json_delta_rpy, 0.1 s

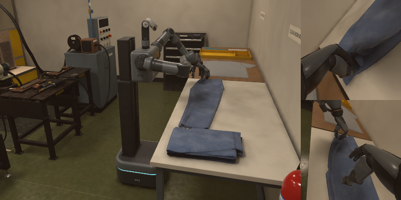R 442 214 949, -4 4 -100, 66 75 1, 68, tips 17 5 124, 27 89 125, 6 89 125, -16 89 121. L 492 462 844, 0 0 -100, -90 44 0, 6, tips 17 -36 124, 24 -58 125, 6 -58 124, -14 -58 121. Base. Camera 600 -1950 1590, -24 90 -37, 97 25 -2

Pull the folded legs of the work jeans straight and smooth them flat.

{"right": {"position": {"x": -0.5, "y": 0.9, "z": -0.9}, "rotation": {"roll": -0.8, "pitch": -0.7, "yaw": 0.1}}}
